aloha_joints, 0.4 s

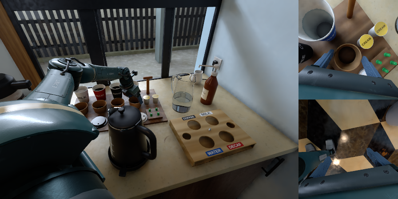R joints 3 36 -88 48 -160 13 -113, 91 -360 488, 0 -1 -100, 2 -100 1, 110. L joints 83 66 -111 54 -70 47 -14, 526 596 917, 35 2 -94, 6 -100 1, 87. Torso joints 478. Base. Head 44 37. Camera 92 61 1421, 58 56 -60, 69 -72 0
[1.443, 1.154, -1.930, 0.944, -1.221, 0.815, -0.249, 0.79, 0.055, 0.637, -1.528, 0.840, -2.792, 0.233, -1.967, 1.00, 0.478, 0.000, 0.000, 0.000, 0.768, 0.639]

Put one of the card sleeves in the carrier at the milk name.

[1.412, 1.142, -1.926, 0.928, -1.207, 0.786, -0.261, 0.75, 0.056, 0.637, -1.528, 0.839, -2.791, 0.232, -1.967, 1.00, 0.478, 0.000, 0.000, -0.001, 0.767, 0.639]
